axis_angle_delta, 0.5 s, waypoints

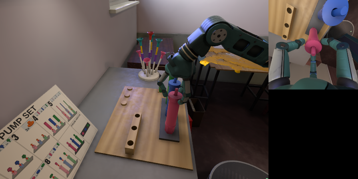R 541 239 223, 1 0 -100, -95 -30 -1, 55, tips 0 -36 152, 31 18 152, -31 18 152. Base. Camera 437 687 549, 45 -69 -56, -85 -53 -2

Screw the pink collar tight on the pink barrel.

position: 0.0 0.0 -0.1; rotation: -0.08 -0.14 -0.99 0.3; gripper: 4.8; thumb: 0.0 0.4 0.0; index: -0.4 -0.2 0.0; middle: 0.4 -0.2 0.0
base: 0.0 0.0 0.0
